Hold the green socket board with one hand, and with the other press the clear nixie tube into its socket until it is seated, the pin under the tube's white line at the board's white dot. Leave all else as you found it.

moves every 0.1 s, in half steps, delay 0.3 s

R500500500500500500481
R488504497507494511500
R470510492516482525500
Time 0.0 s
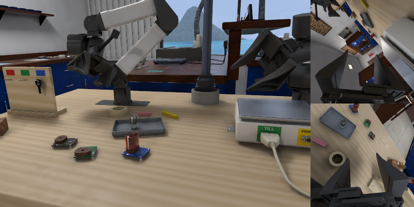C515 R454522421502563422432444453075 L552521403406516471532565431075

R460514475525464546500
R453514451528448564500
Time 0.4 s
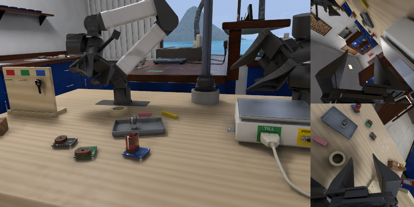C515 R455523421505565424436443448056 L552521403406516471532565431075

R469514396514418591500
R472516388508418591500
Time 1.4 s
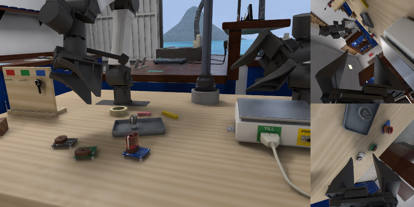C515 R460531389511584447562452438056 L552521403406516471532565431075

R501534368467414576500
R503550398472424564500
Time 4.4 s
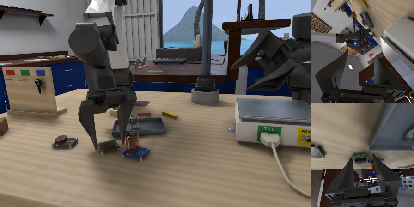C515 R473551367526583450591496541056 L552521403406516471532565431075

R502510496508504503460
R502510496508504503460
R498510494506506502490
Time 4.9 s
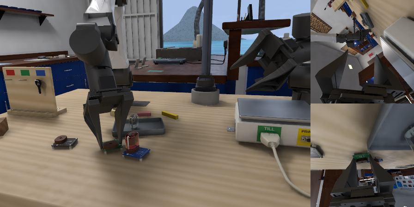C515 R474551367527583451591495541039 L552521403406516471532565431075

R517448539520532499500
R532426564528548500500
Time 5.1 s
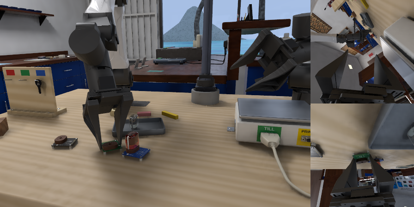C515 R474551366526583451591495540039 L552521403406516471532565431075

R545408581532560500500
R554402588532570502500
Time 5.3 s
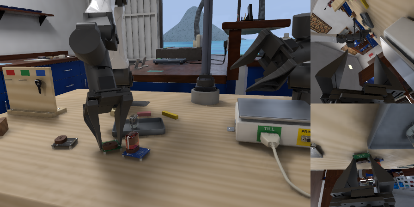C515 R474551367525584451592495538039 L552521403406516471532565431075

R560412592530580504500
R565430597530588508500
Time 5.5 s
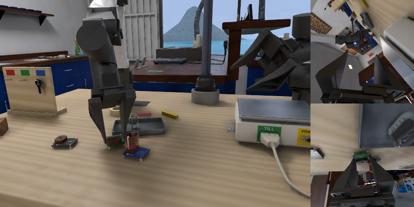C515 R477548371522587456595492530039 L552521403406516471532565431075

R570446595527594514500
R575472581521600521500
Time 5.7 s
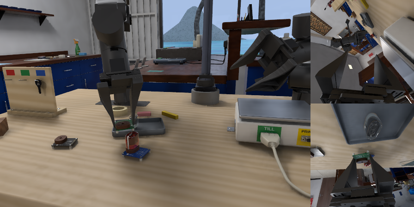C515 R483539377515590458599490514039 L552521403406516471532565431075

R578494562512604527500
R582514538496606530500
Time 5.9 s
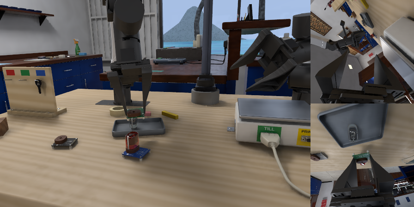C515 R490536384507593464600491497039 L552521403406516471532565431075

R585538514484606529500
R591558488466596522500
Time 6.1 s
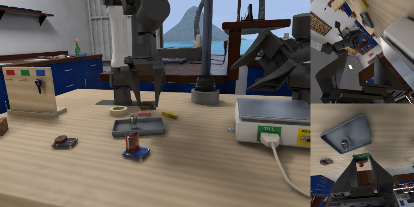C515 R498534389497594466598495479039 L552521403406516471532565431075

R593568466453582515500
R565580464457560513500
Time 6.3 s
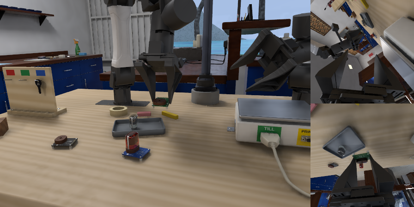C515 R506536391485594469591501459039 L552521403406516471532565431075

R536588468467540512500
R514574475479524509500
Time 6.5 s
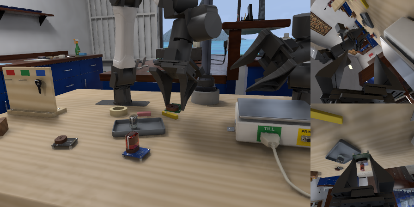C515 R512540392477592467585503447039 L552521403406516471532565431075

R501556484487512507500
R492544493494506506500
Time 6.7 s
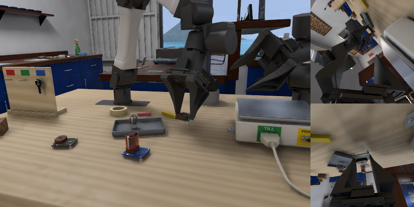C515 R516546392468588464578503437039 L552521403406516471532565431075

R492540499
R494528504500502502500
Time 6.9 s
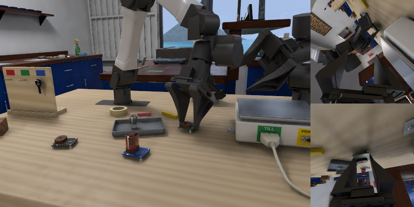C515 R518551390465585462574501433039 L552521403406516471532565431075

R496516506
R496514506
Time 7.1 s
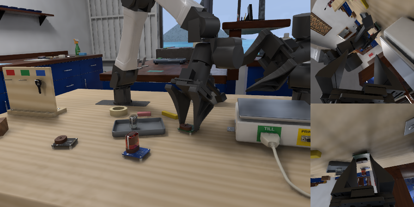C515 R518551389464585461574500432039 L552521403406516471532565431075

R496514506502502500500
hold
R496514506
R498514506502502500526
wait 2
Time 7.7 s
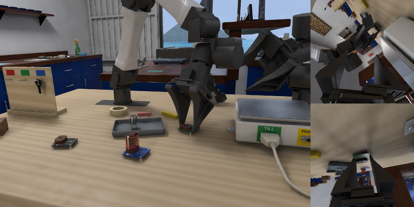C515 R518551389464585461574500432039 L552521403406516471532565431075

hold
R513512491
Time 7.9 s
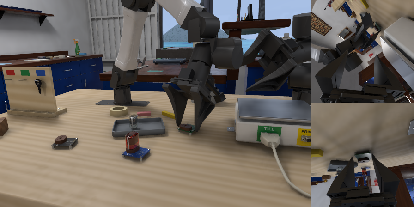C515 R516551391462585463574503432062 L552521403406516471532565431075

R517484493497502490500
R518454497499506486500
R518436503510518473500
R511426511523534459500 L500500496500498498481
R484426523536552444500 L495506480503484482500
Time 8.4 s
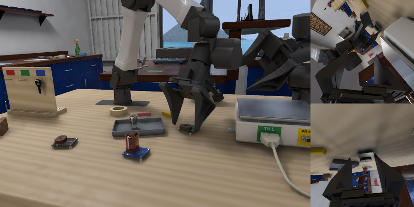C515 R515551391462585463573504432065 L552521403406516471532565431075

R454436533549566435486 L491512463504472466500
R435442538551572427500 L473510458507464450500
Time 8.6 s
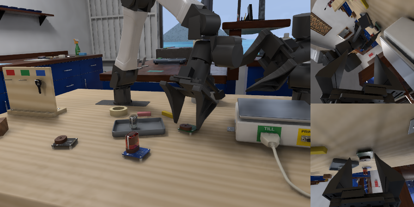C515 R517549391464587466572503431065 L552521403406516471532565431075

R431446535546572421500 L457504455502462444500
R430454527534566414500 L447512456492464437500
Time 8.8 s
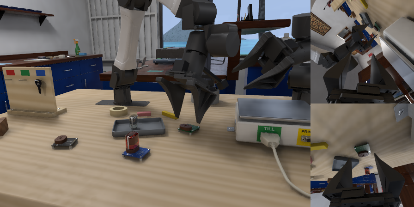C515 R514543390473594479560499420058 L551522403407521470536565433056

R435458516520560409500 L443524456483470433500
R433462505508558408500 L441540454475474428500
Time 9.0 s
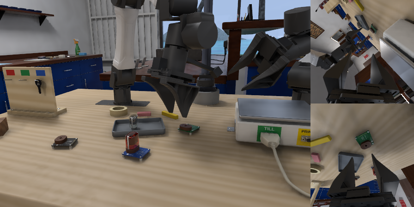C515 R508541390483598489548498412051 L548522402410530468543563435056

R432466495498558412500 L439554454469478426500
R441474490489554421500 L435562453463484427500
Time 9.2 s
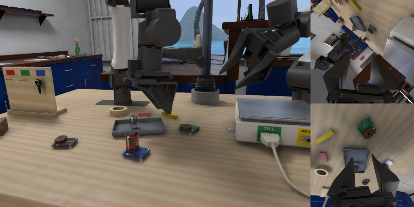C515 R500538391499600499530499405051 L542522401416541465554556437056

R453486489487548433500 L431566457459490433500
R470510494493538449500 L427566461458494445500
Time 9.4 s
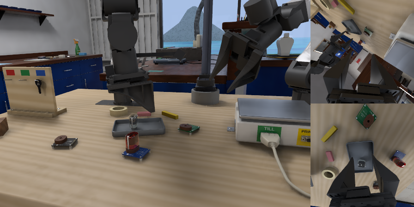C515 R491537392522597502507500400051 L535526399428556459566540437056

R486528497502528466500 L428560465461498459500
R498528496504518478500 L446548464470496474500
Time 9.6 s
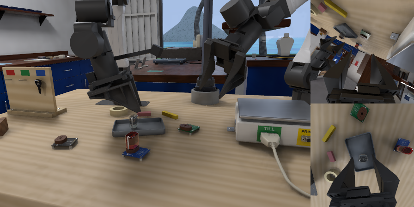C515 R485538392537593497491501400051 L528531397438564454572524435056

L463530461481496489500
L470506464
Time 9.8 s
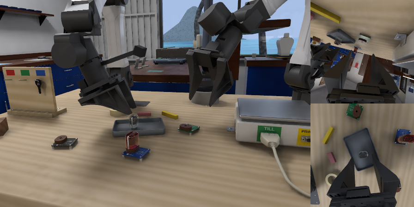C515 R483539393544590495484502401051 L524536396444567450574513434056

L474490472
L473482478491496507500
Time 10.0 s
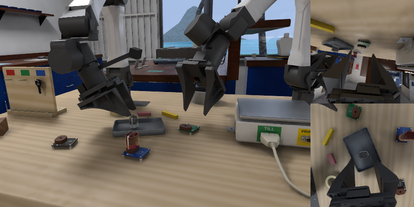C515 R483540393547588494481503402051 L521542395451569447575502434056

hold
hold
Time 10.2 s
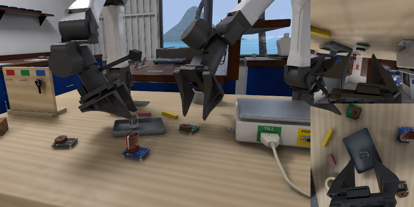C515 R483541393548587494480504402051 L521544394452569446575500434056

hold
hold
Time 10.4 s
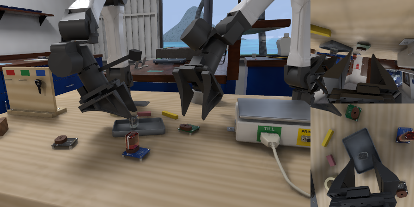C515 R483541392549587493480504402051 L520543393451568445575500434056

R505504490494506498500 L487514487498500504500
R509502485490508497500 L491538489500502502500
R515518487494508498500 L493548487
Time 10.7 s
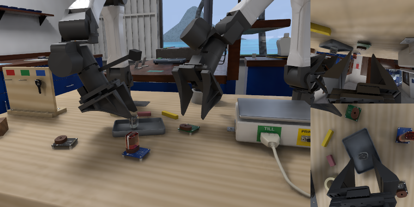C515 R483541392549587493480504402051 L520543393451568445575500434056

R519532493500506496500 L501554490502502500500
R518536497504504496500 L508554495502502496500
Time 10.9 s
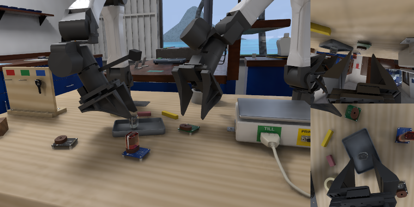C515 R483541392549587493480503402051 L519543393451567445575501434056

R516534501 L508546497502502496500
R512530503 L504536498
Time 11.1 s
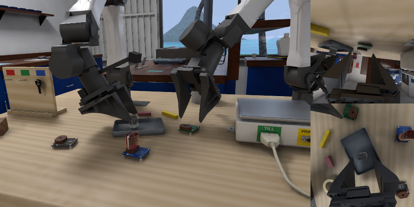C515 R484543392548587491478503403051 L519546392451567444576501434056

R510524503 L504530498
R508518503502502496500 L504526498
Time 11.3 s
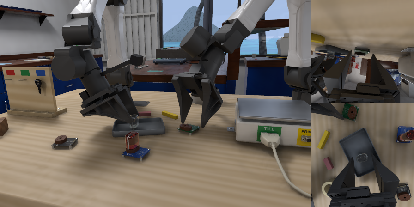C515 R484544392548587492478503403051 L520548391452568444576500435056

R508514501
hold
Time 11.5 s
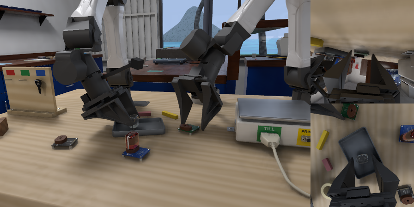C515 R485546392548587492477504403051 L519550391452567444576500435056

hold
R508512503502502494460 L508526501504502496460
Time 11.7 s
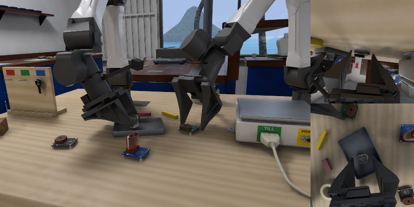C515 R485546392548587492477504403051 L519550391451567444576501435056

R510512503502502494460 L508524501504502494460
R510512503502502494462 L508524501504502494460
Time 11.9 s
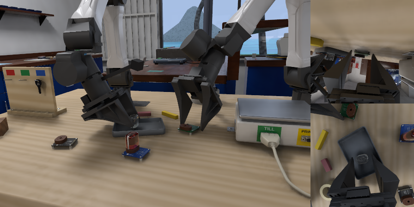C515 R485546392548587492477504403051 L519550391451567444576501435056

L510524501502502494490
R508506505504500496500 L510524501502502494490
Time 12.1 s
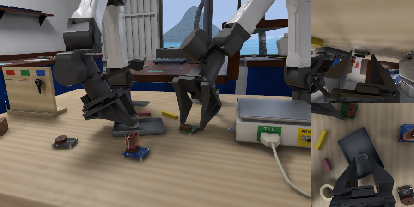C515 R485546392549587492477503403030 L519550391451567444576501435039

R508482505502498498500 L510524501502502494490
R508458507500492500500
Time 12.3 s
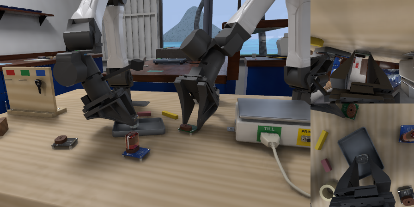C515 R485546392549587491477503403030 L519550391451567444576501435039

R511456515504472502500
R517460517506448506500
R534466506503422508500
